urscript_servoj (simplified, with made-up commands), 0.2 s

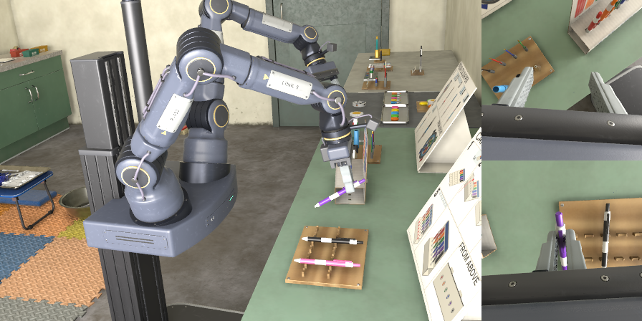R joints -11 39 13 87 -35 54 33, 545 -69 128, 21 5 -98, 11 -99 -3, 10. L joints 72 3 36 99 15 58 -82, 411 415 215, 43 -31 -85, -57 -82 0, 70. Torso joints 443. Base. Camera 733 -1239 640, -35 87 -34, 94 34 -8
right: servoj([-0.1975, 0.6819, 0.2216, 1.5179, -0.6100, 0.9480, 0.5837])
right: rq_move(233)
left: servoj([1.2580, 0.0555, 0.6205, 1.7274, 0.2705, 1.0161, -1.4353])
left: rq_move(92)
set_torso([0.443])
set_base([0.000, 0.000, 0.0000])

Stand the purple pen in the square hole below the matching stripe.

right: servoj([-0.4030, 0.6134, 0.1240, 1.6796, -0.8007, 0.7086, 0.8816])
right: rq_move(239)
left: rq_move(93)
set_base([0.000, 0.000, -0.0001])
